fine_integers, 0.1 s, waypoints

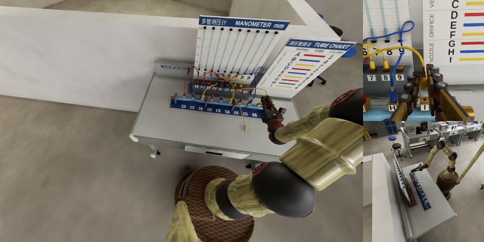R 601 -295 148, 99 -5 -12, -5 -100 2, 12. Base. Camera 42 194 761, 49 5 -87, 10 -100 0
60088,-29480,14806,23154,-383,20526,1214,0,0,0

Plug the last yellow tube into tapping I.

60079,-29490,14466,23226,-245,20380,0,59,-24,8
